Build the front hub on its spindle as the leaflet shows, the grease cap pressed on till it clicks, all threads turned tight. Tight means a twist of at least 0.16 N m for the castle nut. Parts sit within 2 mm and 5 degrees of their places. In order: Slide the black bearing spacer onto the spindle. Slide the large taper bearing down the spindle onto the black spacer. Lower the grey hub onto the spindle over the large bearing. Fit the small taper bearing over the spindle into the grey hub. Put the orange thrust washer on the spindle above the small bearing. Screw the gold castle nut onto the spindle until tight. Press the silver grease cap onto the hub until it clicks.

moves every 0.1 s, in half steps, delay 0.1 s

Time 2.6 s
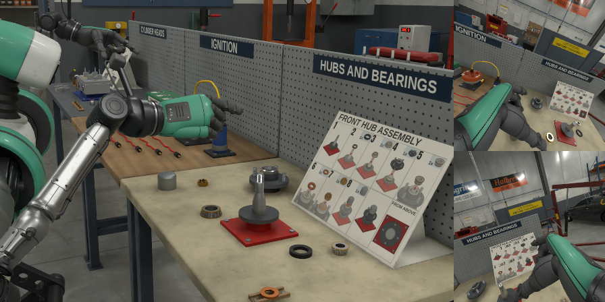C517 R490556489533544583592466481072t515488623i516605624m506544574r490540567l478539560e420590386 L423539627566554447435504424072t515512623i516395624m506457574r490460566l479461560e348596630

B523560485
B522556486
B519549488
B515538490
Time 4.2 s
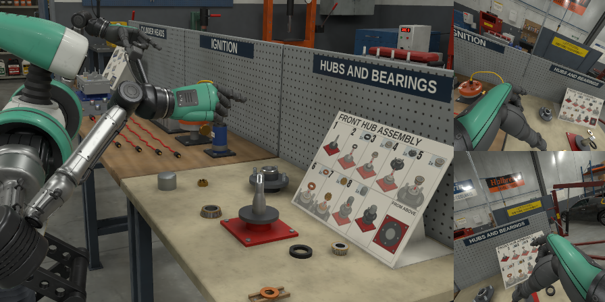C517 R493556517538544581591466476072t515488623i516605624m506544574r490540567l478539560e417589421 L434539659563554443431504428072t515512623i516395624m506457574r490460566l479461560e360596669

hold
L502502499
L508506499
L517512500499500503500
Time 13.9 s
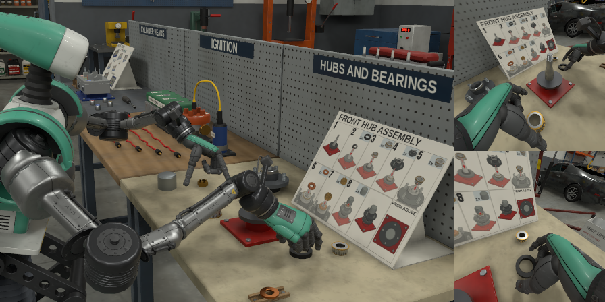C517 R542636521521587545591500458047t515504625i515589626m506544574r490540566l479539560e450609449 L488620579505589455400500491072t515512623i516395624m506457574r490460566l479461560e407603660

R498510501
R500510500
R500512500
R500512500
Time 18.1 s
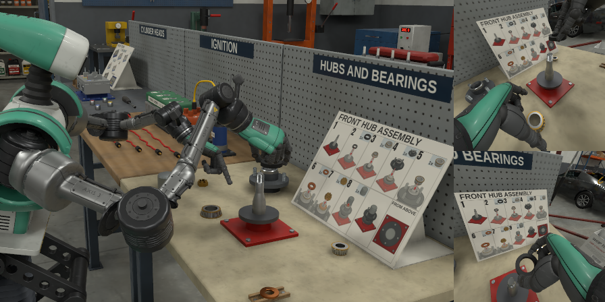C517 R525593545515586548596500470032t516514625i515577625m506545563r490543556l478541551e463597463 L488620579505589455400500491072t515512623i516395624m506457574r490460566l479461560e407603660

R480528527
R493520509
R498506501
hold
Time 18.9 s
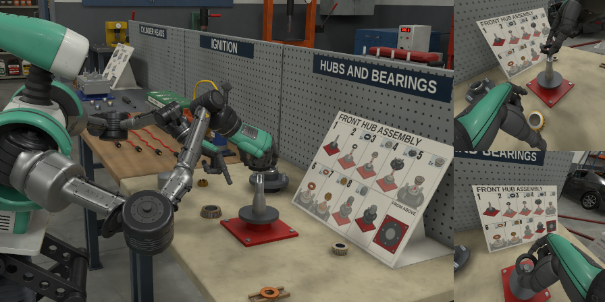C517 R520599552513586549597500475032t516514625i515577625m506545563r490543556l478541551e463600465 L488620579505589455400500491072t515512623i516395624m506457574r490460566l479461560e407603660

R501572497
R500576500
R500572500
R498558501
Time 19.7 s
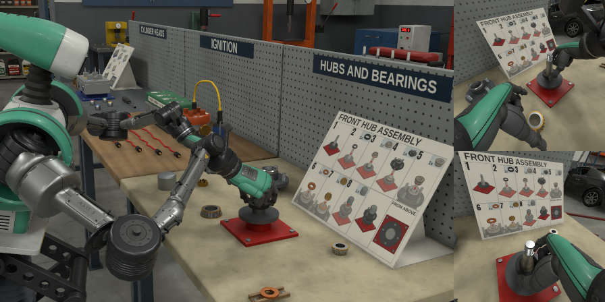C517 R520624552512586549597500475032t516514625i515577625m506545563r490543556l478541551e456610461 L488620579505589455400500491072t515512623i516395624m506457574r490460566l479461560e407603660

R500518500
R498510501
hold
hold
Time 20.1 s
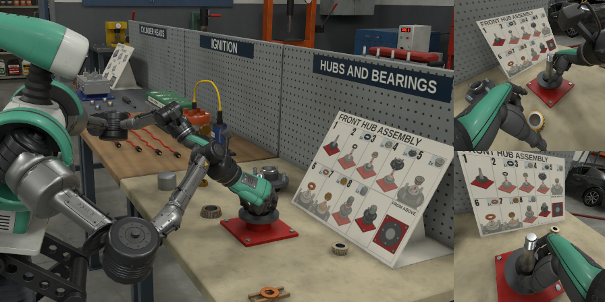C517 R520627552513586549597500475032t516514625i515577625m506545563r490543556l478541551e455611460 L488620579505589455400500491072t515512623i516395624m506457574r490460566l479461560e407603660

hold
R500504500t500507499i500493499 L502520499t500495501i500505501
Rt500501500i500500501 L506540498t500489501i499511501
Rt500499500i500501500 L508554497t500491502i500509502
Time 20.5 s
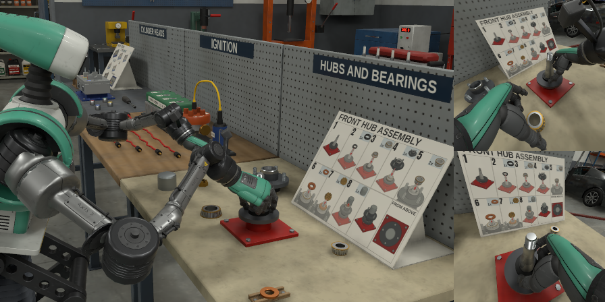C517 R520627552513586549597500475032t516514625i515577625m506545563r490543556l478541551e455611460 L488621579505589455400501491070t515511623i516396624m506457574r490460566l479461560e407603660

R499500498t500498500i500502500 L510554498t500477503i500522503m500500498r500499498l500500498
R498482488t500498500i500502500 L508550497t500498500i500501500m501500500r500499500l501500500
R494462477t500497500i500503500 L506542498t500488500i500513500m500500499r500500499l500500499
R488440462498500501500t500493500i500509500m500499504r500498503l500500502 L503522497500500500500t501478498i502523497m500500497r500500497l500500498
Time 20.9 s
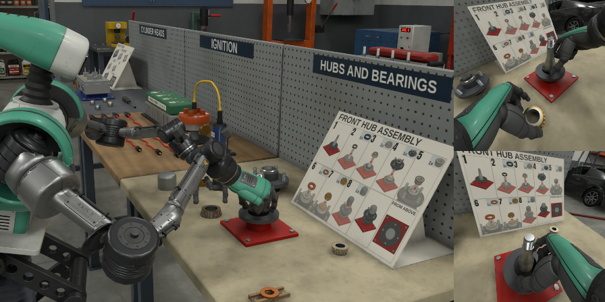C517 R520625551513586549597500475036t516512625i515580626m506545563r490543556l478541551e455611459 L490633579504589455400500491045t515495626i515412627m506457573r490460565l479461559e405607659

R483432449496498501500t499493500m500499506r500497504l500499503 L499508498t500502499i500498499m500500501r500500501l500500501
R480432433492496501500t499495500m500500506r500498506l501498506 Lt500513499i500484499
R477440419490494502500m500500506r500499503e479456442 Li499478499r500500502
R473450410488492502500m500500506r500500502l500500503e466454431 Lr500500501
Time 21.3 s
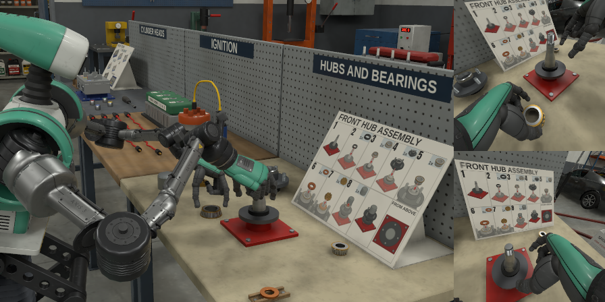C517 R516613539512588546597500476046t515505625i515588626m506544569r490540561l479540555e454605452 L490635579504589455400500491047t515495625i515410626m506457574r490460566l479461559e405608659

R471462404487492505500r500500502l500500502e455456429
R470472407487492505500l500500502
R472480412486492503500t500501500m500500501r500500502
R479486431490494502500r500500502
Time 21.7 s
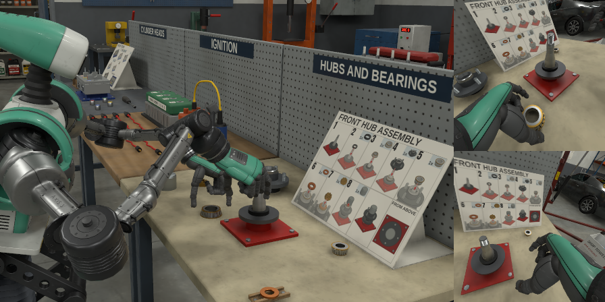C517 R510606520508592538598500481047t515504625i515588626m506544574r490540563l478539558e445596438 L490635579504589455400500491055t515501625i515405625m506457574r490460566l479461560e405608659

R485490452492496503500r500500502l500500501
R494494477r500500502
R497498492498498501500
hold
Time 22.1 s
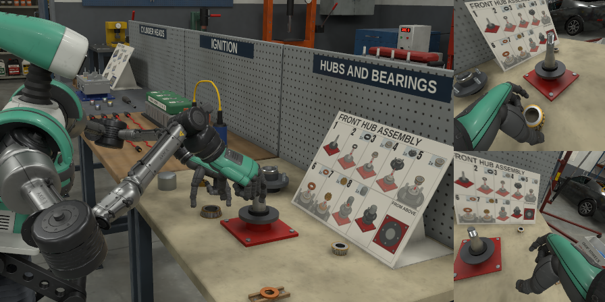C517 R508604511506594534599500484046t515505625i515588626m506544574r490540566l478539560e438591431 L490635579504589455400500491055t515501625i515405625m506457574r490460566l479461560e405608659

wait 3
L501502502
L501506502
L501510502
L500510500
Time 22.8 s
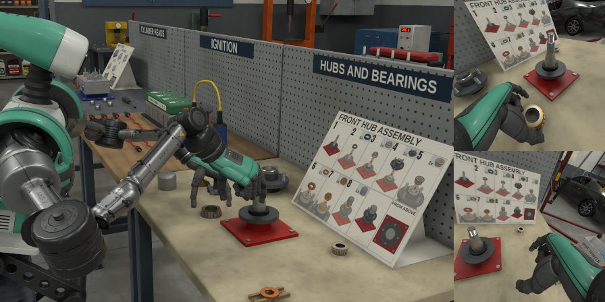C517 R508604511505594534599500484046t515505625i515588626m506544574r490540566l478539560e438591431 L490636579504589455400500491055t515501625i515405625m506457574r490460566l479461560e405608659

L500510500498500501500
L500510500
L498510501
L498510501
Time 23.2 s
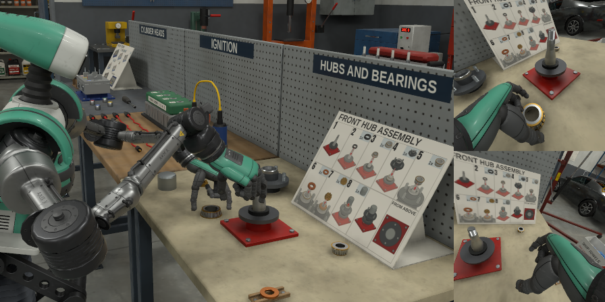C517 R508604511506594534599500484046t515505625i515588626m506544574r490540566l478539560e438591431 L490638579504589454400500491055t515501625i515405625m506457574r490460566l479461560e404609658

L500510500
L500510500
L499510498
L499510498
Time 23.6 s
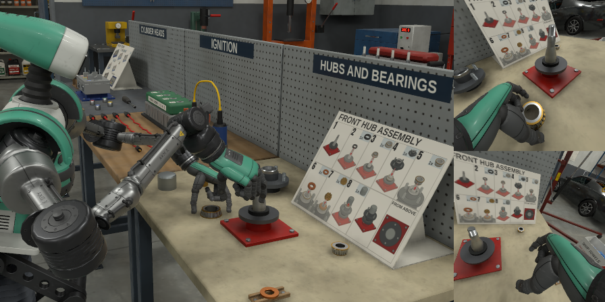C517 R508604511506594534599500484046t515505625i515588626m506544574r490540566l478539560e438591431 L490640579504589454400500491055t515501625i515405625m506457574r490460566l479461560e404610658

L500500500
hold
hold
hold
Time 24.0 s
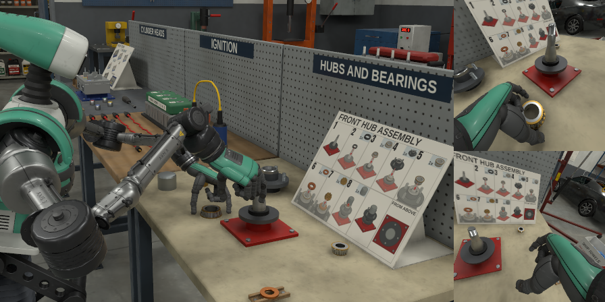C517 R508604511505594534599500484046t515505625i515588626m506544574r490540566l478539560e438591431 L490641579504589454400499491055t516501625i515405625m506457574r490460566l479461560e404610658

Lt499500500
hold
Lt499499499i500504500
Lt500493500i500510501
Lt500488500i500514500
L500498500t500487500i500513500
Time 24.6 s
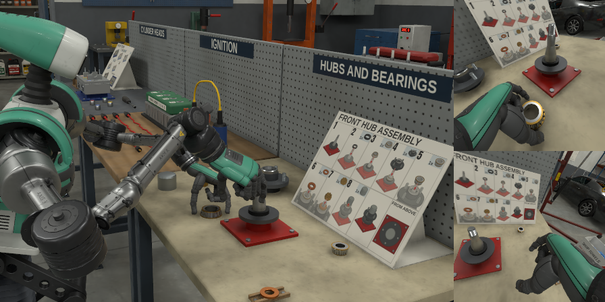C517 R508604511506594534599500484046t515505625i515588626m506544574r490540566l478539560e438591431 L490641579504589454400500491049t516498624i515411626m506457574r490460566l479461560e404610658

Lt499488500i499511500
Lt499489500i500511500
Lt499497500i500504500
Lt501484498i502517497m500500497r500500498l500500498
Lt502470494i503529492r500500497l501500497
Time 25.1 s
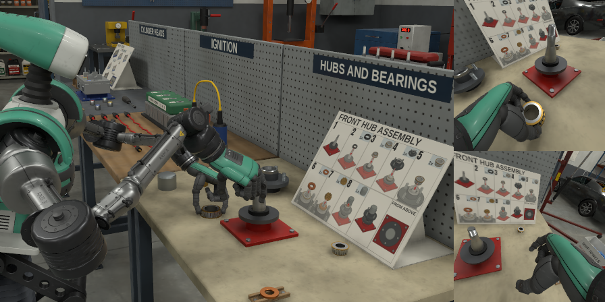C517 R508604511506594534599500484046t515505625i515588626m506544574r490540566l478539560e438591431 L490640579504589454400500491035t515489625i515421626m506457574r490460566l479461560e404610658

Lt503465492i504533490m500500497
Lt502463491i504535489m500500497r500500497l501499497
Lm500500497r500500497
Lm500500497l500500498
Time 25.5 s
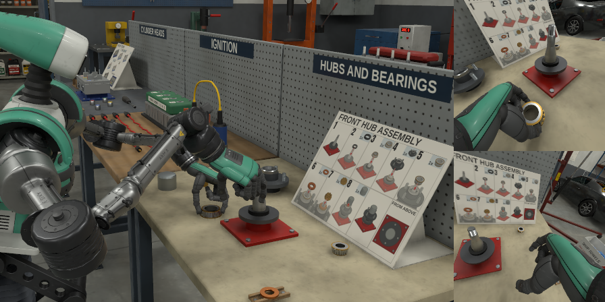C517 R508604511506594534599500484046t515505625i515588626m506544574r490540566l478539560e438591431 L490640579504589454400500491033t516488624i513423625m507456570r490460563l479460556e404610658

Lm500500497r500500497l500500498
hold
L500500500m500500497r500499497l500499498
L499480498
L501456497t501464491m500500497r500499498l500499498
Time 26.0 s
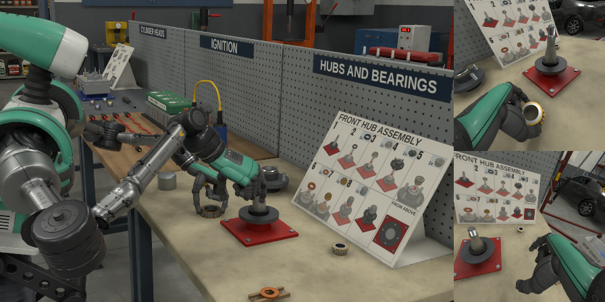C517 R508604511506594534599500484046t515505625i515588626m506544574r490540566l478539560e438591431 L490640579504589454400500491033t516488625i513423625m507456566r490460559l479460553e404610658

L510426492
L517406487502498499500
L523394483502496499500m500499499r500499499l500499499
L527390480502496499500e561464475
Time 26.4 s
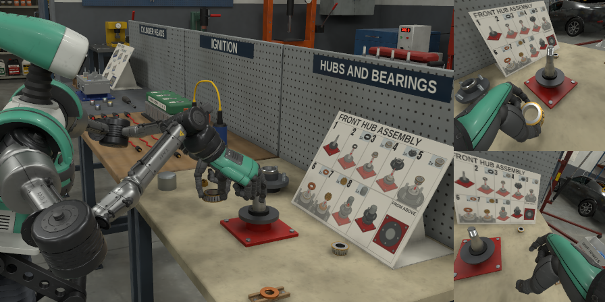C517 R508604511506594534599500484046t515505625i515588626m506544574r490540566l478539560e438591431 L493625577505589455400500490033t515487625i513423625m507456563r490459557l478459552e409607657

L528390479500496500500e562458473
L530390476500494500500r499499499e565454468
L538400469500492500500e569454455
L551410458502492499500e571452444
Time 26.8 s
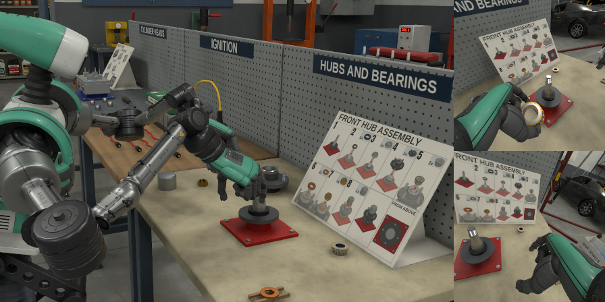C517 R508604511505594534599500484046t515505625i515588626m506544574r490540566l478539560e438591431 L499603572506589455401500487033t514487625i513423625m507455563r490458556l478458551e421599652

L567440445502490499500e569460432
L579472437501488497500e563470423
L581500436499486498500e553480423
L575510443499488498500
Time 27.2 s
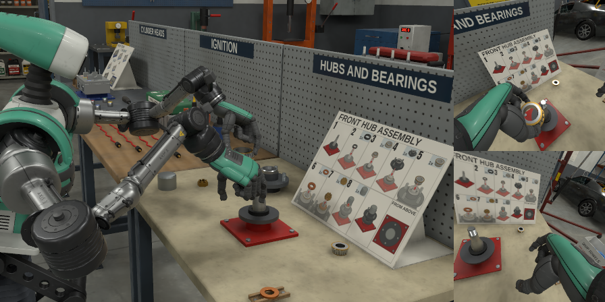C517 R508604511506594534599500484046t515505625i515588626m506544574r490540566l478539560e438591431 L513593561509589456402499480033t514487625i513423625m507455563r490458556l478458551e435591638

L551520460499490498500
L526528478
L510522492
hold
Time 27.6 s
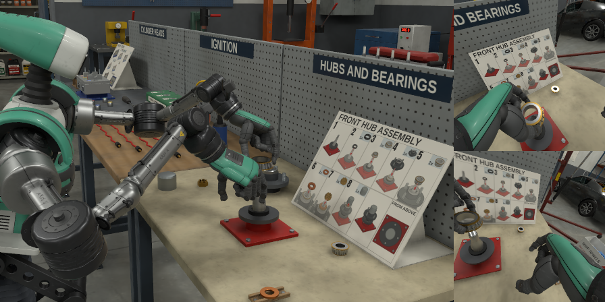C517 R508604511505594534599500484046t515505625i515588626m506544574r490540566l478539560e438591431 L522598554511589456403499474033t514487625i513423625m507455563r490458556l478458551e441589628

hold
hold
L495522498
L492548496
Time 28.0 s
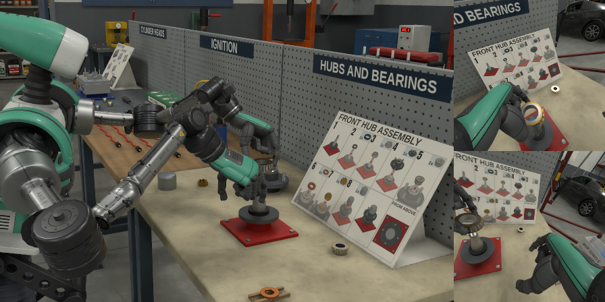C517 R508604511505594534599500484046t515505625i515588626m506544574r490540566l478539560e438591431 L522598554512589456403500474033t514487625i513423625m507455563r490458556l478458551e441590627

L492574496
L497580499
L498576501e486532509
L498560501e488522509
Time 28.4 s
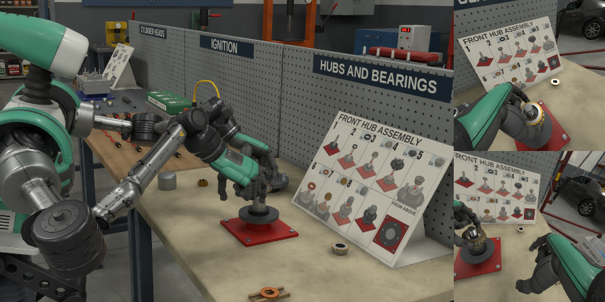C517 R508604511505594534599500484046t515505625i515588626m506544574r490540566l478539560e438591431 L522613553511589456403500474033t514487625i513423625m507455563r490458556l478458551e439597629

L497548499
L498540501
L500532500
L500522500
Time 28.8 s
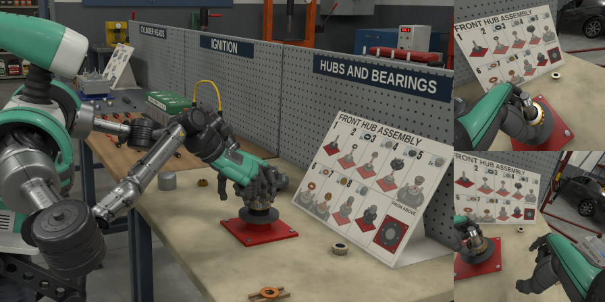C517 R508604511505594534599500484046t515505625i515588626m506544574r490540566l478539560e438591431 L521623553512589457403500474033t514487624i513423625m507455563r490458556l478458551e437602630

hold
hold
hold
hold
R511486519502496499500t500505500i500495500 L499504498t500481497i503518497
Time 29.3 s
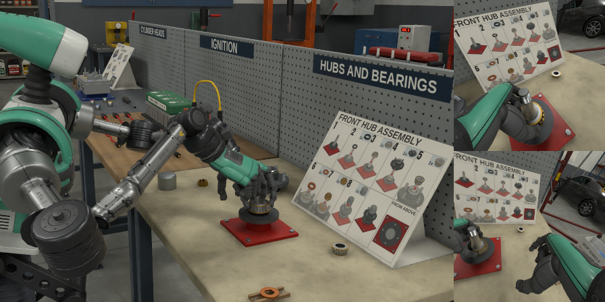C517 R508604511506594534599500484046t515505625i515588626m506544574r490540566l478539560e438591431 L521625553512589456403500474033t514487624i513423625m507455563r490458556l478458551e436603630

R523472540504494500500t500510500i500490500 Lt499500500i500501500
R539456565506490500500t500505500i500495500 Lt500501500i500499500
R546448579509488501500t501520498i501481498m500500498r500500498l501500498 L499498503t500502500i500499500
R551444586508486499500t500501500i500497500m500500501r500499500l501500500 L496478512t500502500i500499500
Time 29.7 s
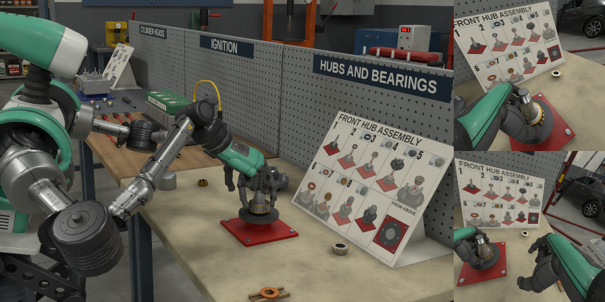C517 R512599518504593537599500488035t515512625i515581626m506544574r490540566l478539560e446594438 L521625553512589456403500474036t514489624i513421625m507455563r490458556l478458551e436603630

R550448590508486499500i500498500m500500501r500500501 L491456529t500502500i500498500
R549456597510488498500t499495500i499507500m500500501r500500501 L480448554t500506500i500493500m500501504r500500503l501502502
R544468603510488498500 L467458578498502501500t501508500i501489500m500502507r500501504l500501503e465486566
R543482606510488498500 L459470598t501506500m500501509r500502507l501502506e447492581
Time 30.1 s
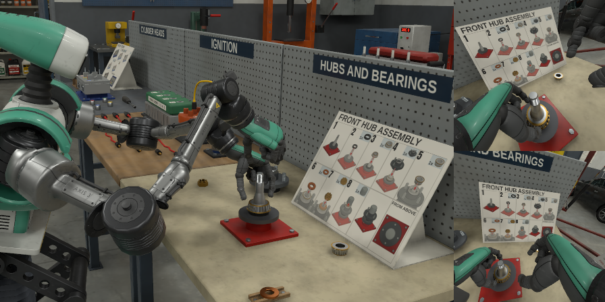C517 R522589537500591542600501498030t515515624i515576625m506544575r490540566l479539559e460593456 L520619558512589457403500474040t514492625i513418625m507456564r490458556l478458551e435601634

R540498609510488498500 L456480606498502501500i501496500l500501504e435494584
R534516609508490499500 L453486609496502501500i501499500m500499504r500500504
R529530607508490499500 L453488609496504501500r500500502l500500502
R524544604508492497500 L453488609t500499500m500500502r500500502
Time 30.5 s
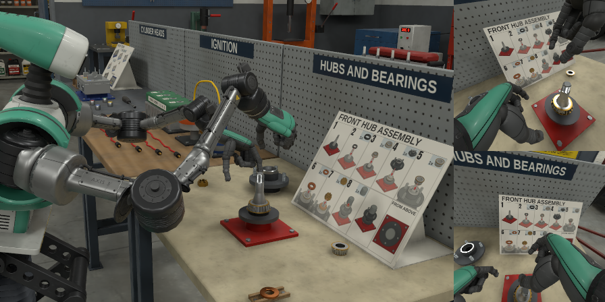C517 R530588559495588547600502507030t515516624i515579625m506544574r490540566l479539560e468592474 L511614579512588455403500475050t515498624i514409625m507457572r490459563l478460557e422600650

R518556602506494498500e506512564 L454488611498502501500r500500502
R514566597506496498500 L461488613496502500500r500500502l501500501
R511570594506496498500 L472492615496504500500
R511574592506496500500 L495498615496504501500e439476531
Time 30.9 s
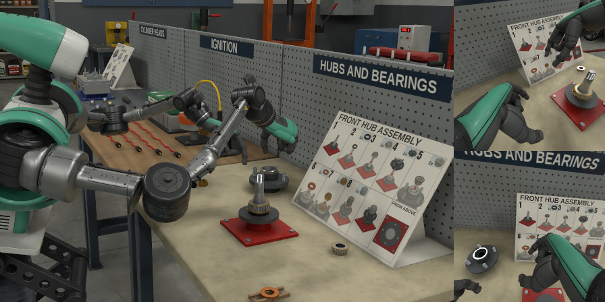C517 R534598580493586550599501513030t515516624i515579625m506544574r490540566l479539560e469593488 L501611602512587453403500476049t515497624i515409625m507457574r490459566l478460558e404597663

R511574592506494500500 L518506613496504501500l500501501
R511574588 L545512605496504500500
R508570580504496499500 L565518595
R506560556 L582520583497502499500
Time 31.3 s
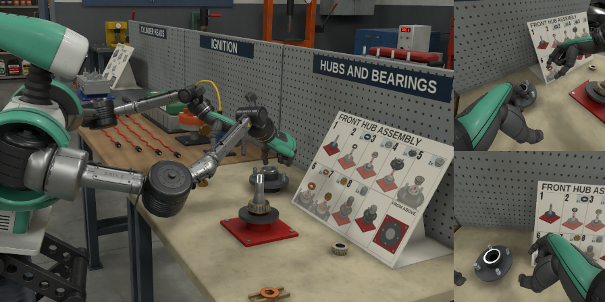C517 R535612599491585553599501517030t515516624i515579625m506544574r490540566l479539560e468597503 L504612624510586450402500479049t515497624i515409625m507457574r490459566l478461559e396595667

R504548528 L590522576497502499500
R505528507 L591524569497502499500
R502512499502500499500 L584524561499502498500
L560528542
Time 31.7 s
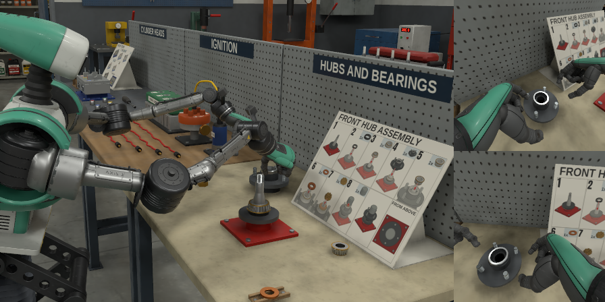C517 R536622607490584553598500518030t515516624i515579625m506544574r490540566l479539560e465599510 L521617641510584447402500482049t515497624i515409625m507457574r490459566l478461560e410597660

R499500498 L534532524
L514524508
hold
L499500498500500500500
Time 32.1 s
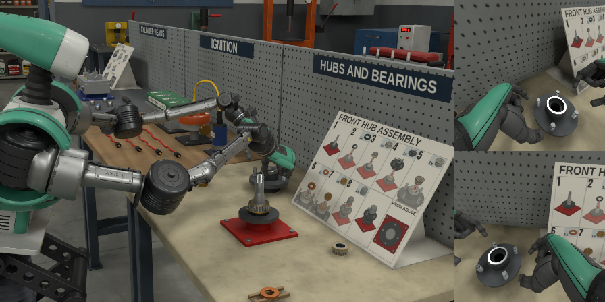C517 R536622607490584554598500518030t515516624i515579625m506544574r490540566l479539560e465599510 L529623647510584447402500482049t515497624i515409625m507457574r490459566l478461560e419597654

hold
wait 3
L500498500
hold
L500498500
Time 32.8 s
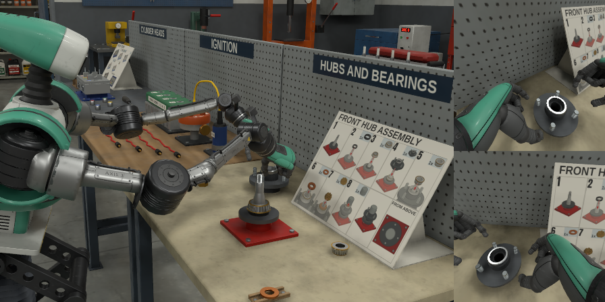C517 R536622607490584554598500518030t515516624i515579625m506544574r490540566l479539560e465599510 L529623647510584446402500482049t515497624i515409625m507457574r490459566l478461560e419597654

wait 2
R497524503 L501522502t500495500i500506500
R495548508 L501548502t500489500i500511500
R493568515e490520508 L504568499t500489500i500512500
R494566519 L505566496499500498500t500495500i500505500r500500499
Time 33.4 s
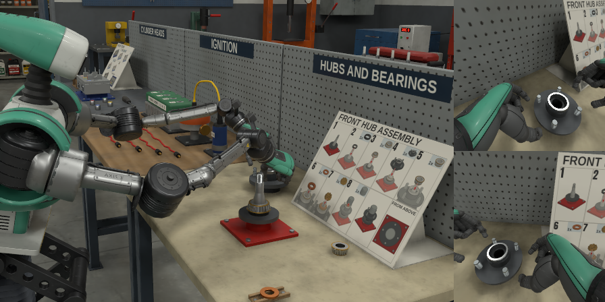C517 R536628608490584554598500518030t515516624i515579625m506544574r490540566l479539560e465601510 L529629647510584447402500482039t515491625i515417625m507457574r490459566l478461560e419599654

R493556522 L506554487t501481497i502519497m500500497r500500497l501499498
R492538524 L503538480t500499500i500501500m499500500r500501500l501500500
R494520524e495490521 L504518475t500491499i501510499m500500499r500501500e499504498
R496506523e499480520 L502508476t500507501i499491501m500500502r500500501l500500501
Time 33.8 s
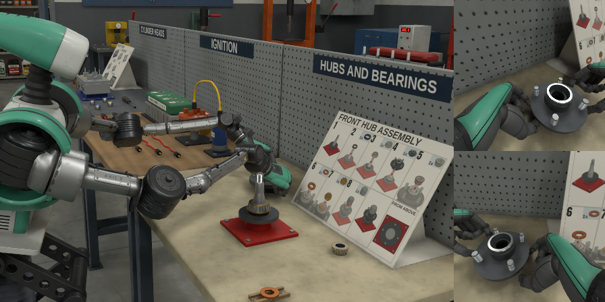C517 R534639613490584554598500518030t515516624i515579625m506544574r490540566l479539560e462603514 L530639644510584446402500482022t515480624i516428625m506457573r490460565l479461559e419603652

R497498520e499480520 L504498477
R495496521e497486520 L503498473t501506501i500492501
R493496515i501498501e499490513 L503496480i500496500
Ri502497501 Lt503501500
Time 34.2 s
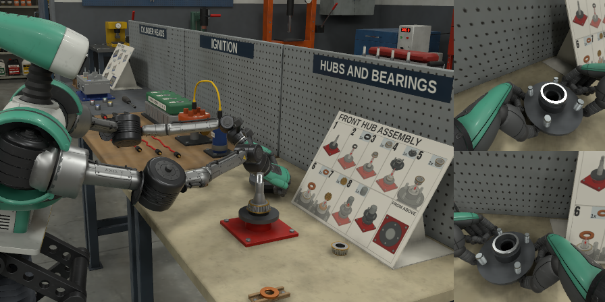C517 R535640616490584553599500517032t513515624i513581625m506544574r490540566l479539560e462600518 L531640641510584447402500481033t513486624i514420625m506457575r490460566l479461559e419604652

Rt502502501
Rt503508500i503491500m500500499r500500499l500500499 Lt503493499i502504500m500500499
R493492509t503516498i503483498m500500497r500500497l500500497 L500492489t504484498i503513499m500500497r500500498l500500498
R493480509t503523495i504476496 L500478487t504475496i504523497r500500497l501500497
R492460507502500499500t503518496i503480497m500500497r500500497e510478492 L501460485t505472494i504527495m500500497
